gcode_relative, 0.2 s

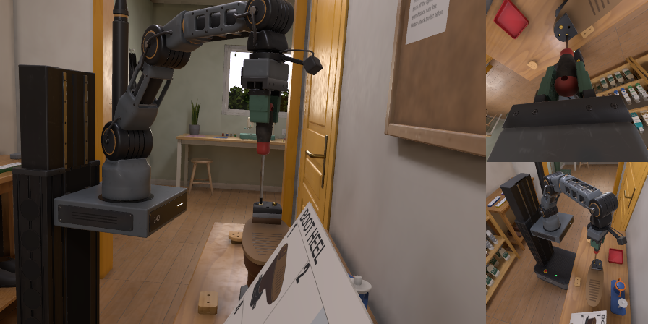R 506 -278 371, 1 0 -100, -27 -96 -1, 31. Base. Camera 637 -1035 390, -21 97 -14, 97 22 5

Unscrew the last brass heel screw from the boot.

G91 G1 X0.3 Y-0.7 Z0.1 A-0.1 B0.3 C22.7 S21.4
